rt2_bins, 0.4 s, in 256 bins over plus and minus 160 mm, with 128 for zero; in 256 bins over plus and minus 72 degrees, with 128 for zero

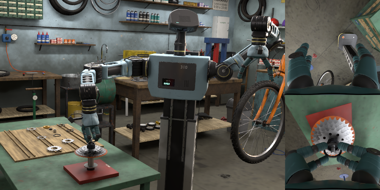R 569 -288 139, -5 6 -100, -82 -57 1, 19, tips 19 -17 109, 19 18 110, -19 18 110, -19 -17 109. L 353 369 444, 0 0 -100, 0 -100 0, 112, tips 19 66 131, 19 -66 131, -19 -66 131, -19 66 131. Base. Camera 1852 228 595, -96 -23 -17, -24 97 4

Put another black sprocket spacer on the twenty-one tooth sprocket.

0 128 127 127 128 128 128 246 128 128 128 128 128 128 128 128 128 128 128 128 128 128 128 128 128 128 0 128 128 128 128 128 128 128 128 128 128 128 128 128 128 128
